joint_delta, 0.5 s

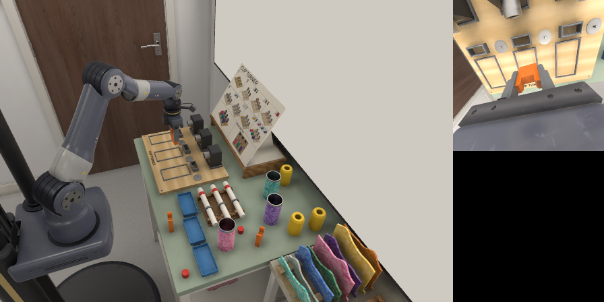R joints -36 46 69 0 66 31, 493 313 123, 0 -1 -100, 10 -100 1, 39. Torso joints 538. Base. Camera 260 -776 977, 31 70 -65, 93 -37 5

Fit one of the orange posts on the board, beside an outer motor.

R444676187506635604491 B500500500
